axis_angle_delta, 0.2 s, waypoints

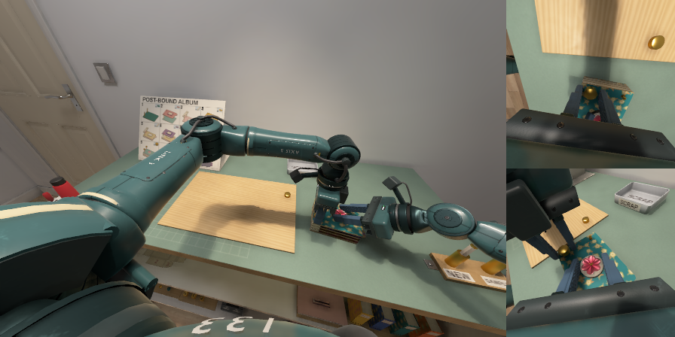R 513 -26 58, 19 80 -56, 97 -23 0, 40. L 473 31 59, -1 0 -100, 99 13 -1, 30. Base. Head 29 36. Camera 106 43 453, 71 39 -59, 49 -87 0

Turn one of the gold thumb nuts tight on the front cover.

right position: 0.1 0.0 0.0; rotation: -0.10 0.16 0.98 0.4; gripper: 3.1
left position: 0.0 0.0 0.0; rotation: 0.08 0.10 -0.99 0.8; gripper: 0.0
base: 0.0 -0.1 0.0
head: -0.6 0.0
